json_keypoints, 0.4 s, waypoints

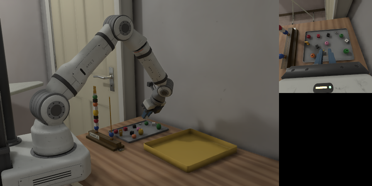R 577 234 111, -12 64 -76, 98 19 0, 16. Base. Camera -159 -1109 614, 45 86 -24, 88 -47 -3
{"arm": {"points": [591.6, 157.0, 202.1, 559.3, 230.7, 111.2, 594.7, 237.5, 111.3]}, "base": [0.0, 0.0, 0.000]}

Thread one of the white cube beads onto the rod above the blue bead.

{"arm": {"points": [523.1, 138.0, 269.7, 490.7, 211.4, 179.0, 522.7, 218.1, 178.9]}}
